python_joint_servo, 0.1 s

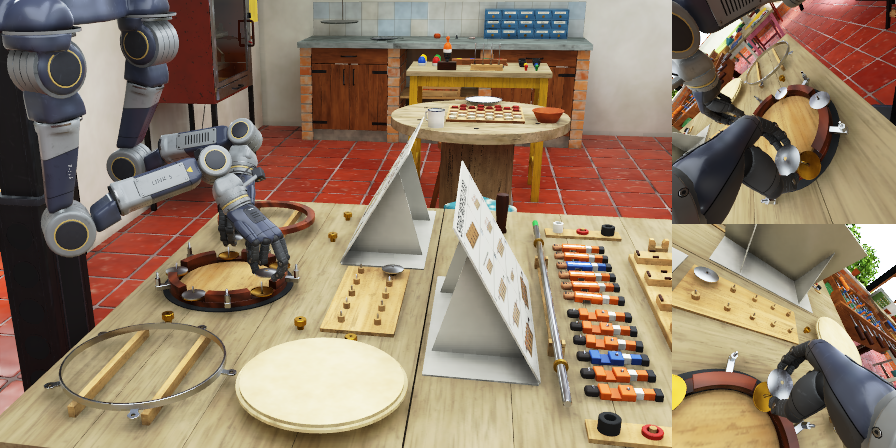R joints -64 4 27 99 -34 -84 59, 417 -67 69, 0 0 -100, 91 -42 1, 41, tips 15 18 124, 24 74 126, 7 74 125, -10 42 56, -22 42 51. L joints -10 -12 13 113 40 -96 -80, 286 112 70, 0 0 -100, -9 100 0, 41, tips 15 -18 124, 24 -74 125, 6 -74 125, -10 -42 56, -22 -42 51. Torso joints 709. Base. Camera 829 -1405 654, -19 93 -33, 98 19 -1
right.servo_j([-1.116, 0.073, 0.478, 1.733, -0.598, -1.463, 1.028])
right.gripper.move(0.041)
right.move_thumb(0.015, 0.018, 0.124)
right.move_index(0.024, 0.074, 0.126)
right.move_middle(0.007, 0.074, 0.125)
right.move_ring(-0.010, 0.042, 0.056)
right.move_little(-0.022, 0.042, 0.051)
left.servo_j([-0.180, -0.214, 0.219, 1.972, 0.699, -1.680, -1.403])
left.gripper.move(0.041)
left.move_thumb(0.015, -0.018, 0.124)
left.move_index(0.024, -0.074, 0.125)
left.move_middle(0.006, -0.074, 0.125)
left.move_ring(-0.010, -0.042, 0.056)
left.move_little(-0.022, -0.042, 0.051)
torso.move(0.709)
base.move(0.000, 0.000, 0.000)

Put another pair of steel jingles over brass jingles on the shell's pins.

right.servo_j([-1.138, 0.041, 0.457, 1.722, -0.591, -1.459, 1.083])
right.gripper.move(0.026)
right.move_thumb(0.016, 0.028, 0.123)
right.move_index(0.023, 0.069, 0.125)
right.move_middle(0.006, 0.070, 0.124)
right.move_ring(-0.011, 0.042, 0.056)
right.move_little(-0.021, 0.041, 0.051)
left.servo_j([-0.173, -0.269, 0.223, 1.963, 0.709, -1.639, -1.446])
left.gripper.move(0.026)
left.move_thumb(0.016, -0.028, 0.122)
left.move_index(0.023, -0.070, 0.125)
left.move_middle(0.006, -0.071, 0.124)
left.move_ring(-0.011, -0.042, 0.056)
left.move_little(-0.021, -0.041, 0.052)
